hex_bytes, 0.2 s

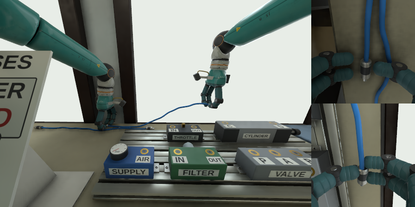R 218 138 410, -7 100 1, 3 -1 100, 5, tips 0 -13 128, 12 8 131, -12 11 130. L -220 235 425, -10 99 -2, -6 -3 -100, 24, tips 0 21 129, 12 -20 130, -12 -20 131. Base. Camera 236, 0 29 96, 100 0 0

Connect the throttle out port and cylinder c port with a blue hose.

800800800800800800FFF80080080080080080080080080080C803819800800800CF0800800800800800800800800800800800800
